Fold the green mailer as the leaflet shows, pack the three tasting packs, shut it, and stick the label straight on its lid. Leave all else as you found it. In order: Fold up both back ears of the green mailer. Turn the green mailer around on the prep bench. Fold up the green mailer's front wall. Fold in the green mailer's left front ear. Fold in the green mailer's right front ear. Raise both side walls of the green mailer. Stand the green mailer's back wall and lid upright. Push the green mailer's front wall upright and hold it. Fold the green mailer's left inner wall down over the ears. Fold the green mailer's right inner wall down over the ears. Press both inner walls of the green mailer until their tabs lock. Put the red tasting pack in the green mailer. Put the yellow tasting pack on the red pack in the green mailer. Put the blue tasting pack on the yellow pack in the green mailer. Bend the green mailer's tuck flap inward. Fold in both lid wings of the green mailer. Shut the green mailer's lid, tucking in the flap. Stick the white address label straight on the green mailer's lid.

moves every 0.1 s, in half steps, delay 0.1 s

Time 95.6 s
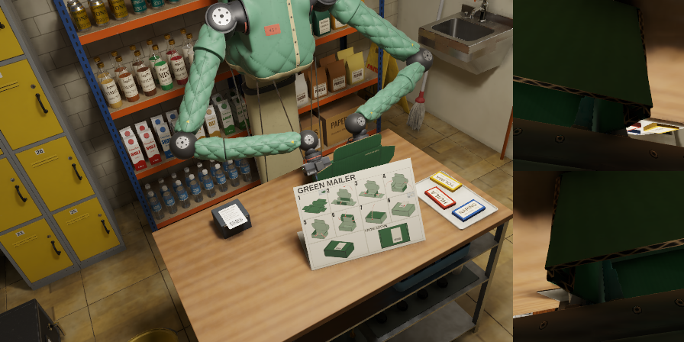C538 R522809590522579443593500537014e386746614 L574809609522578442593500536014e649749730

R498502500498502500496 L500504502500500498496
hold
hold
R500502500498498500497 L500502500498500500497
hold
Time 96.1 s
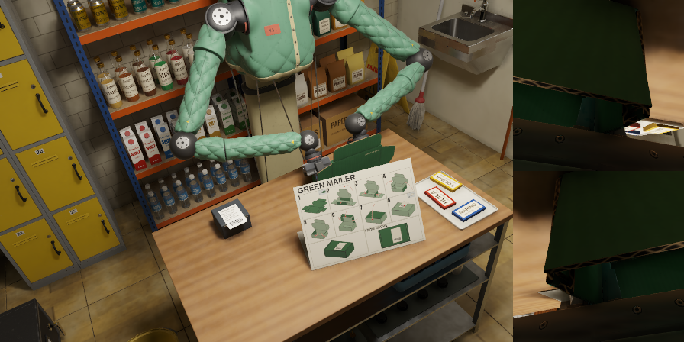C538 R522810589521579443593500536011e386747614 L574809610522579443593500536011e649749730

L498502500
L498504500
R502506502500500498497 L498514500498500498497
R502508502 L498526500
R502510502 L498536500
